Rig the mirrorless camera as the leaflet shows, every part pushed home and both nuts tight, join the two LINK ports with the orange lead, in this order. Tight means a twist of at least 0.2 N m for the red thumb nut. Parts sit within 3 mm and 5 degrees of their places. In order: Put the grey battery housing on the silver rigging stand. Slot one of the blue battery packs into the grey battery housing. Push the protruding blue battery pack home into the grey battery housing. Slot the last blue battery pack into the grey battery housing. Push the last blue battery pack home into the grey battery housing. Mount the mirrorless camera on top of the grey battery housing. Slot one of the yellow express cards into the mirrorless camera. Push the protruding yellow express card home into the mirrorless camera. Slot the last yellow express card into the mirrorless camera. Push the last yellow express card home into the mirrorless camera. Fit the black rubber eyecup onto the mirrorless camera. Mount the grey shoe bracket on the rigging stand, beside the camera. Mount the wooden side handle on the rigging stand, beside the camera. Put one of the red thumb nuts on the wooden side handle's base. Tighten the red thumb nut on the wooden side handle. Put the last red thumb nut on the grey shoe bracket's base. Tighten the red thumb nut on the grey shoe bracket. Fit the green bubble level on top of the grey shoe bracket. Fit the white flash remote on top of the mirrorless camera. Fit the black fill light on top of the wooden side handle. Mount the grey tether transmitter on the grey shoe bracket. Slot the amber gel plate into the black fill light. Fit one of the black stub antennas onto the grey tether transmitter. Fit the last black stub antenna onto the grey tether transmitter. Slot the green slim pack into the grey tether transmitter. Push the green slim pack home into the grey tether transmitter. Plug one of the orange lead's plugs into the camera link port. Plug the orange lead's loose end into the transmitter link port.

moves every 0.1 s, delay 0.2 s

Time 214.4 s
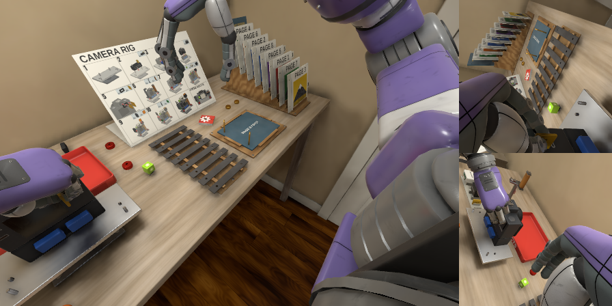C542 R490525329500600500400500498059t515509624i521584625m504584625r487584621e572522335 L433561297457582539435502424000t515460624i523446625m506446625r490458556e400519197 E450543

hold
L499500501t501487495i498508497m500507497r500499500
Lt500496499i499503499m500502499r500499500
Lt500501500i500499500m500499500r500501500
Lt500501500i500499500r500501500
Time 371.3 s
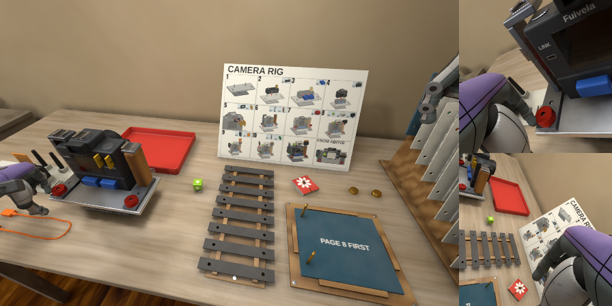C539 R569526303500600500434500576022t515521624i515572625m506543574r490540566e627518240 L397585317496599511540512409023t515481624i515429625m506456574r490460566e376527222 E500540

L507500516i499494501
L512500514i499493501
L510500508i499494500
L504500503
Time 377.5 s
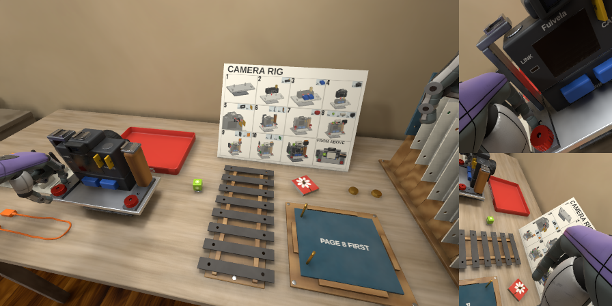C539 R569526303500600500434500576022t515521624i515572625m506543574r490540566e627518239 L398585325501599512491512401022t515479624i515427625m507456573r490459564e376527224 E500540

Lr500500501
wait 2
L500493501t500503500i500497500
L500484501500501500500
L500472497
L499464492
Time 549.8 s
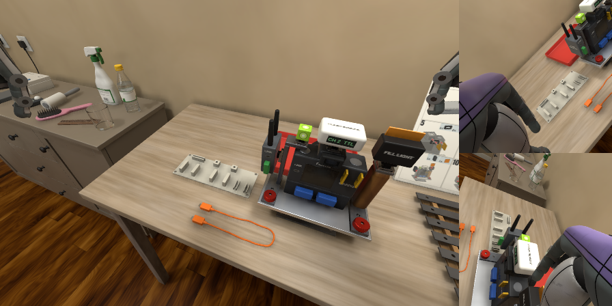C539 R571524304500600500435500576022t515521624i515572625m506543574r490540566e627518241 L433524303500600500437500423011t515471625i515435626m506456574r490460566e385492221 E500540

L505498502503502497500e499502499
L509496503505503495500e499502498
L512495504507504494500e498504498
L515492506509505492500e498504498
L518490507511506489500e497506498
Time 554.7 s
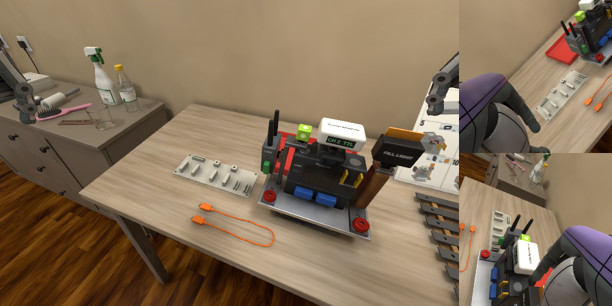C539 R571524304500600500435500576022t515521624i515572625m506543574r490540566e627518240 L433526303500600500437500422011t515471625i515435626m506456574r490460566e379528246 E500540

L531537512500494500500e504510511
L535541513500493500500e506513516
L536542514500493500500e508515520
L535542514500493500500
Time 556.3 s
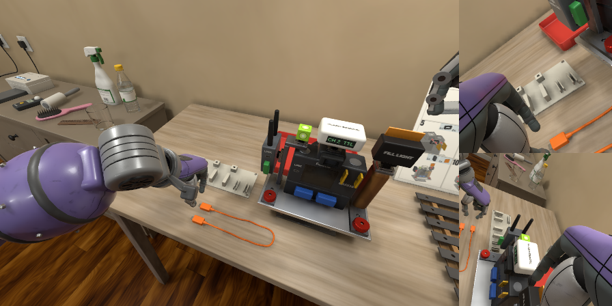C539 R571524304500600500435500576022t515521624i515572625m506543574r490540566e627518240 L484590323500600500466500406014t515473625i515433626m506456574r490460566e406561276 E500540

hold
hold
hold
L501503503
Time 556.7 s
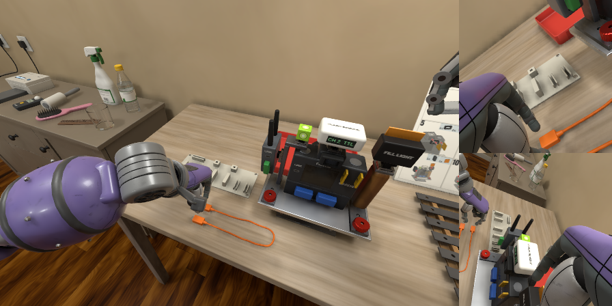C539 R571524304500600500435499576022t515521624i515572625m506543574r490540566e627518240 L484594323500600500466501406014t515473625i515433626m506456574r490460566e406562275 E500540

L503508506
L503512507
L503513506
L502513504
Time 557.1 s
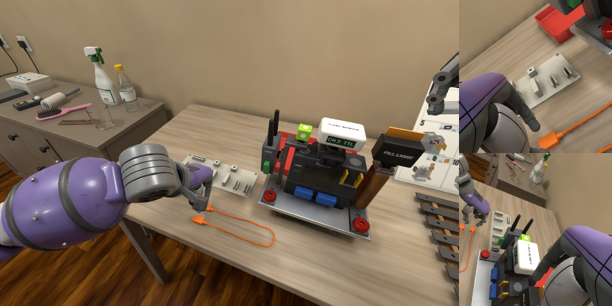C539 R571524304500600500435500576022t515521624i515572625m506543574r490540566e627518240 L485597325500600500466500406014t515473625i515433626m506456574r490460566e407563275 E500540

L501512502
L500510501
L500506500
L500503500
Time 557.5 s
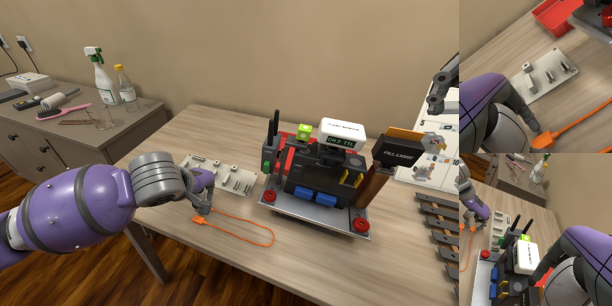C539 R571524304500600500435500576022t515521624i515572625m506543574r490540566e627518240 L485601326500600500466500406014t515473625i515433626m506456574r490460566e407566274 E500540

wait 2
Lt500494500i500506500
hold
Lt500494500i500507500
Lt500494500i501507500
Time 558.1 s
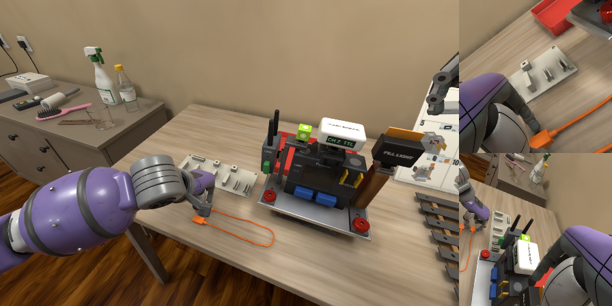C539 R571524304500600500435500576022t515521624i515572625m506543574r490540566e627518240 L485602326500600501466501406011t515471625i515435626m506456574r490460566e407566274 E500540

Lt500499499i500504499
Lt501495498i501507497m500500499r500500499
L500502499t501493498i501507497m500500497r500500497
Lt501492498
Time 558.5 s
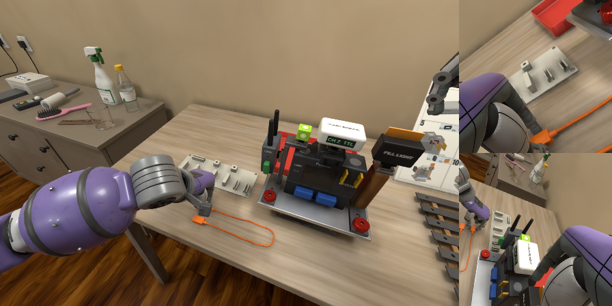C539 R571524304500600500435500576022t515521624i515572625m506543574r490540566e627518240 L486602326501600501466501406006t515469625i515439626m506456574r490460566e407566274 E500540

Lm500500497r500500497
Lm500500497r500500497
Lm500500497
hold
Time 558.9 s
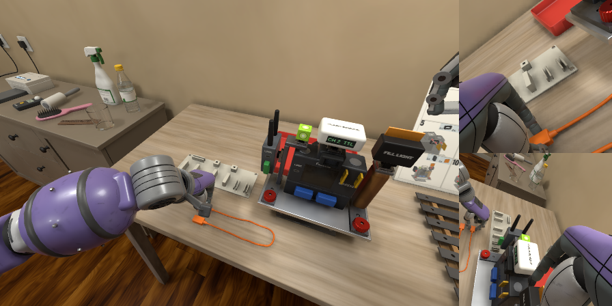C539 R571524304500600500435499576022t515521624i515572625m506543574r490540566e627518240 L485602326500600500466501406005t515468624i516440625m506456571r490460562e407566274 E500540

Lm500500497r500499498
L497501502
L492501505
L486501510
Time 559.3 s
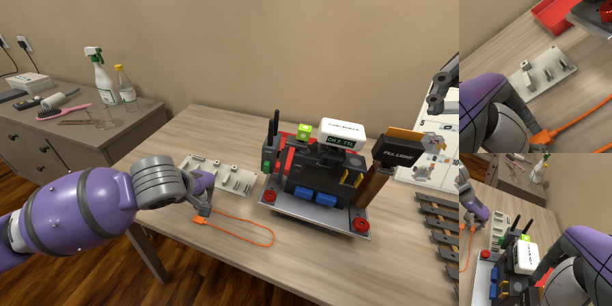C539 R571524304500600500435499576022t515521624i515572625m506543574r490540566e627518240 L485602326501600500466501406005t515468624i516440625m506456567r490459559e407566274 E500540

L481500513
L476500515
L475500516
L476500516
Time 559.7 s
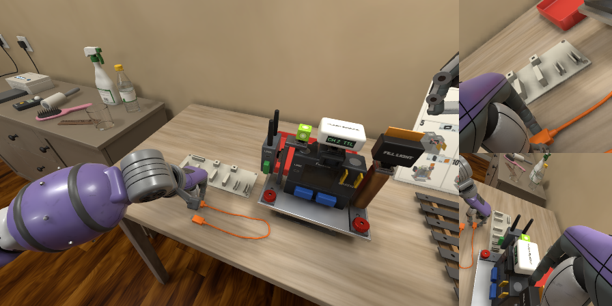C539 R571524304500600500435499576022t515521624i515572625m506543574r490540566e627518240 L478602331500600500466500406005t515468624i516440625m506456567r490459559e403564271 E500540

L477500516e489490495
L479500514
L484500510
L490500506
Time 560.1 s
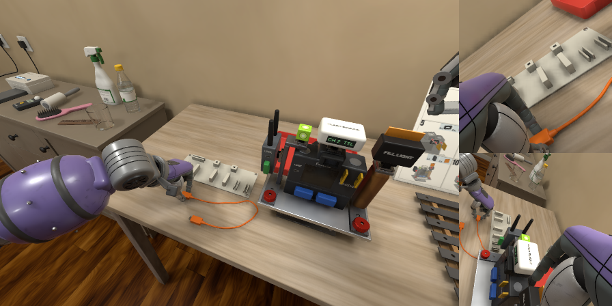C539 R571524304500600500435499576022t515521624i515572625m506543574r490540566e627518240 L468602337500600500466500406005t515468624i516440625m506456567r490459559e399560269 E500540

L496500503
hold
hold
hold
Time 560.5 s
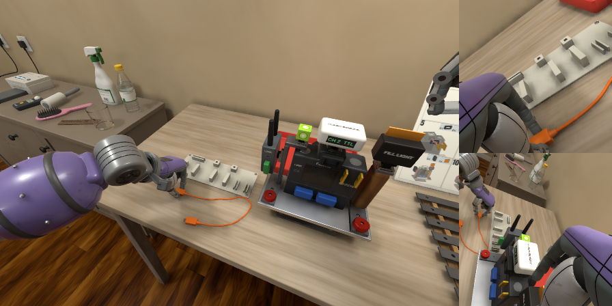C539 R571524304500600500435499576022t515521624i515572625m506543574r490540566e627518240 L466602338500600500466501406005t515468624i516440625m506456567r490459559e398559268 E500540

hold
hold
L501500500
hold
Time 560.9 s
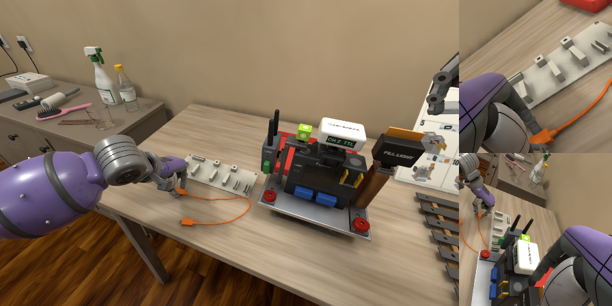C539 R571524304500600500435500576022t515521624i515572625m506543574r490540566e627518240 L466602338500600500466501406005t515468624i516440625m506456567r490459559e398559268 E500540

hold
hold
Lt500495499i501505499
Lt500498500i500502500
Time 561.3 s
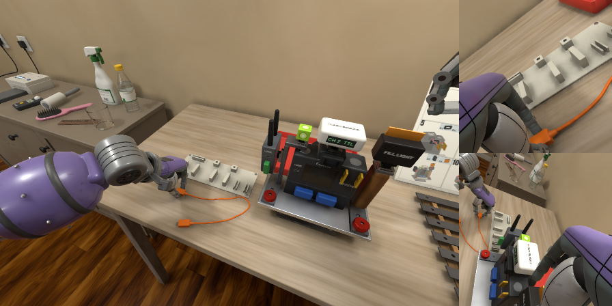C539 R571524304500600500435500576022t515521624i515572625m506543574r490540566e627518240 L466602338500600500466501406005t515468624i516440625m506456567r490459559e398559269 E500540

Lt500501500i500499500
Lt500501500
Lt500502500i500498500
Lt500502500i499498500
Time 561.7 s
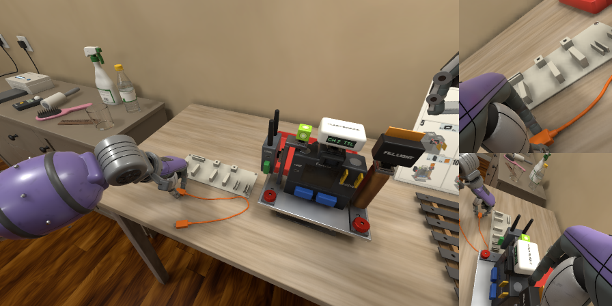C539 R571524304500600500435500576022t515521624i515572625m506543574r490540566e627518240 L466602338500600500466501406007t515469625i516439626m506456567r490459559e398559269 E500540

Lt500505500i499494500m500500501r500500501
Lt500507500i499493500m500501503r500501504
Lt500504500i500495500m500501505r500501505
Lt500502500m500500505r500501505
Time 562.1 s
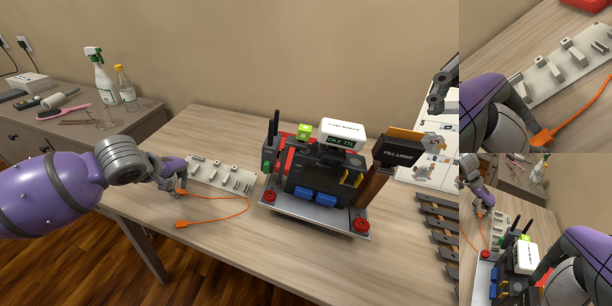C539 R571524304500600500435500576022t515521624i515572625m506543574r490540566e627518240 L466602338500600500466501406014t515473625i515434626m506456568r490459560e398559269 E500540

Lm500501503
Lm500500502r500500502
Lm500500502
hold
hold
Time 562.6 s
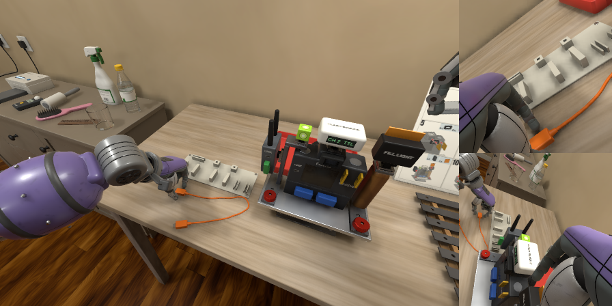C539 R571524304500600500435500576022t515521624i515572625m506543574r490540566e627518240 L466602338500600500466501406016t515475625i515431626m506457574r490460566e398559269 E500540

L500494500
L500487500
L500482500t500499500
L500483499
L500488500
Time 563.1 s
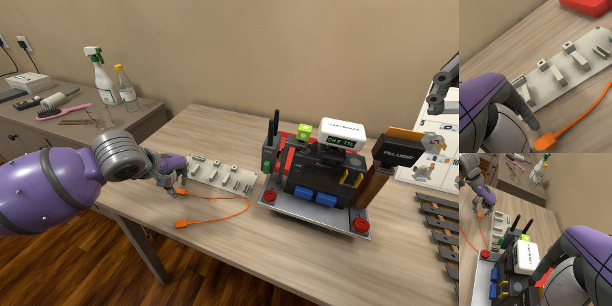C539 R571524304500600500435500576022t515521624i515572625m506543574r490540566e627518240 L466598338500600500466501406016t515475625i515431626m506457574r490460566e398558269 E500540

L500495500
hold
hold
L500486500
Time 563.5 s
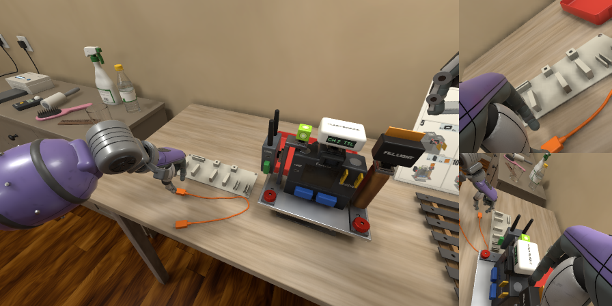C539 R571524304500600500435500576022t515521624i515572625m506543574r490540566e627518240 L466595338500600500466501406016t515474625i515431626m506457574r490460566e398557270 E500540

L500471500
L500463500
L500466500
L500479500
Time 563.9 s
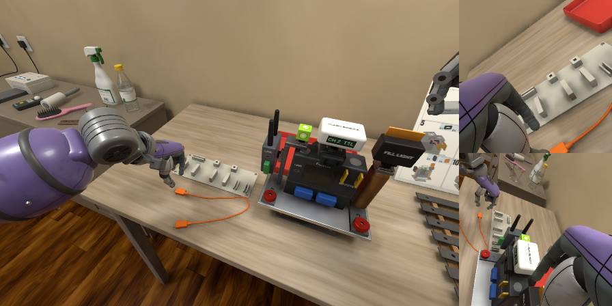C539 R571524304500600500435500576022t515521624i515572625m506543574r490540566e627518240 L466585338501600501466501406015t515474625i515431626m506457574r490460566e398553272 E500540

L500492500
hold
hold
hold
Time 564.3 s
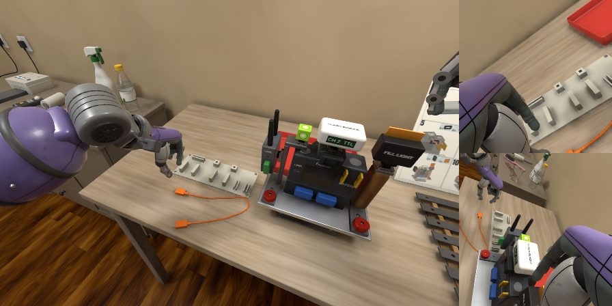C539 R571524304500600500435500576022t515521624i515572625m506543574r490540566e627518240 L466580338500600500466501406015t515474625i515431626m506457574r490460566e398551273 E500540

B497496500
B492490500
B485483500
L502499498500500500500 B479477499
B473471499
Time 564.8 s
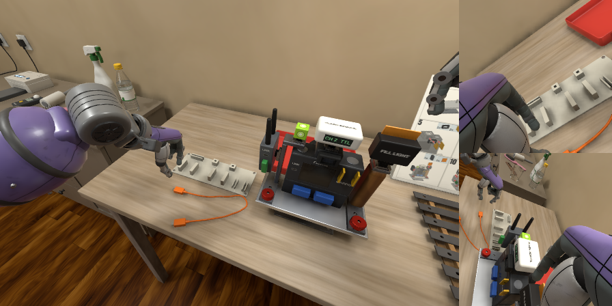C539 R571524304500600500435500576022t515521624i515572625m506543574r490540566e627518240 L466580338501600500466500406015t515474625i515431626m506457574r490460566e398551273 E500540

B470468499
B469466500
B468465500
B469465499
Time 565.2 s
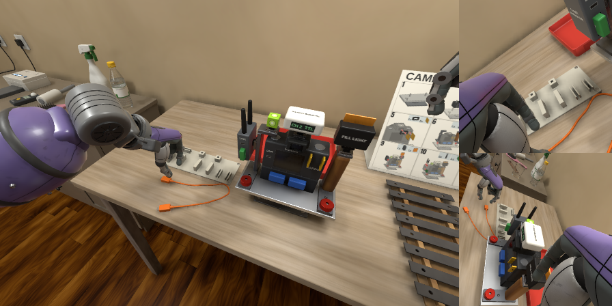C539 R571524304500600500435500576022t515521624i515572625m506543574r490540566e627518240 L466580338501600500466500406015t515474625i515431626m506457574r490460566e398551273 E500540

B471468499
B474471499
B479476500
B485483500
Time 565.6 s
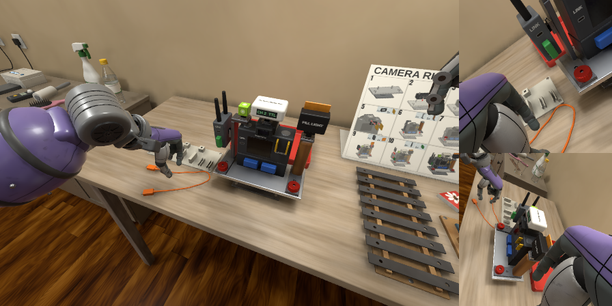C539 R571524304499600500435499576022t515521624i515572625m506543574r490540566e626518241 L466580338501600500466500406015t515474625i515431626m506457574r490460566e398551273 E500540

B491490500
hold
hold
hold
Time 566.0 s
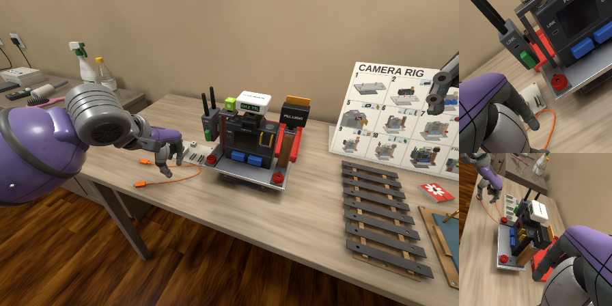C539 R571524304499600500435499576022t515521624i515572625m506543574r490540566e626518241 L466580338501600500466501406015t515474625i515431626m506457574r490460566e398551273 E500540

hold
hold
hold
hold
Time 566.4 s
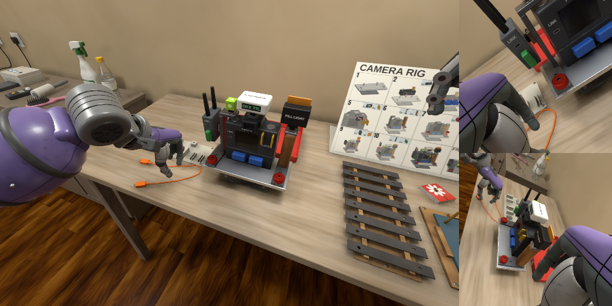C539 R571524304500600500435500576022t515521624i515572625m506543574r490540566e626518240 L466580338501600500466500406015t515474625i515431626m506457574r490460566e398551273 E500540

hold
Lt500502500i500497500
Lt500511502i499487502
Lt500525501i499474500
Lt500532499i500469498
Lt500527496i501476496
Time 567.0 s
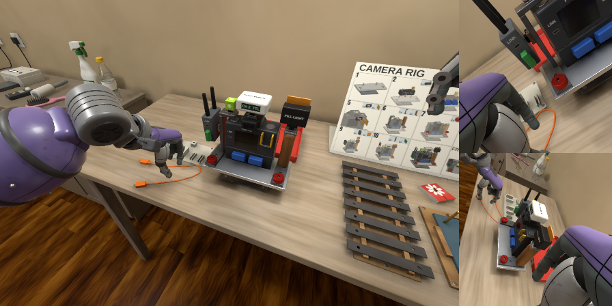C539 R571524304500600500435500576022t515521624i515572625m506543574r490540566e627518240 L466580338501600500466500406026t515481626i515423627m506457574r490460566e398551273 E500540

Lt500516497
hold
hold
hold
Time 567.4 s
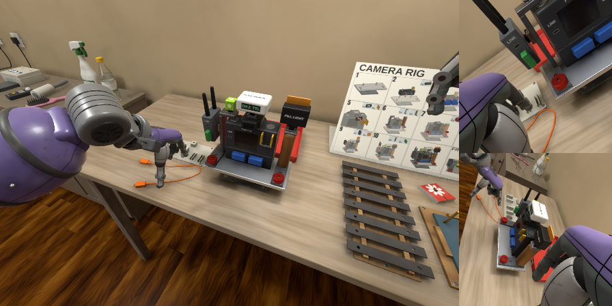C539 R571524304500600500435500576022t515521624i515572625m506543574r490540566e627518240 L466580338501600500466500406070t515511623i515397625m506457574r490460566e398551273 E500540

L492503508502499505500t500499500i500502500
L482506517505499511500t500493502i500507501
L472509526507498516500t500488501i500512500
L465512531509497520500t500486500
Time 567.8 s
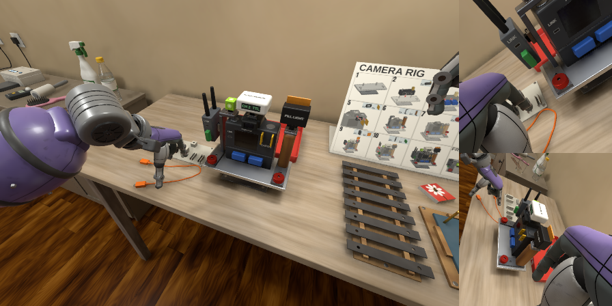C539 R571524304500600500435499576022t515521624i515572625m506543574r490540566e627518240 L464581340496600502467501406068t515511623i515400626m506457574r490460566e398551274 E500540

L463513534510497522500t500488497
L462513536511497524500t500490491i500505490
L462513536511497524500t500488484i500511483
L462515534510498523500t501490486i501511484
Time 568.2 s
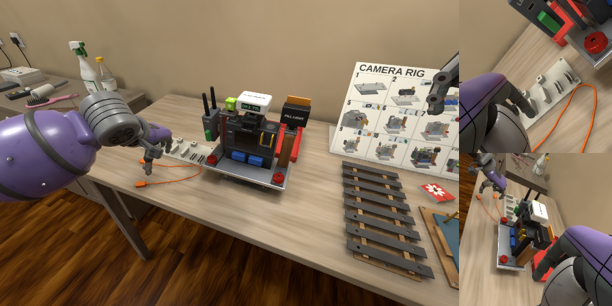C539 R571524304500600500435500576022t515521624i515572625m506543574r490540566e627518240 L448585354468594513470503405047t515495623i515411625m506457574r490460566e400551276 E500540

L467519530509498520500t501489490i501510490e507504505
L474522524508498516500t501489496i501510497
L485520515505499509500t501493499i501505500
L495517505t500498500i500505501
